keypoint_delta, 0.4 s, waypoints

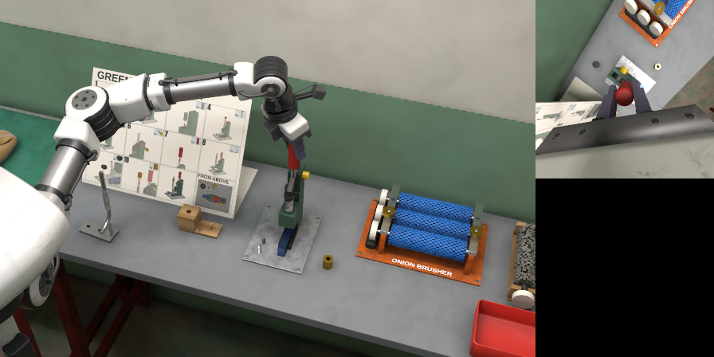R 68 1021 1176, 25 96 14, 54 -2 -84, 26. Base. Camera 1291, 0 69 73, 100 -1 0

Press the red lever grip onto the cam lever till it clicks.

R500501500515500478486500522
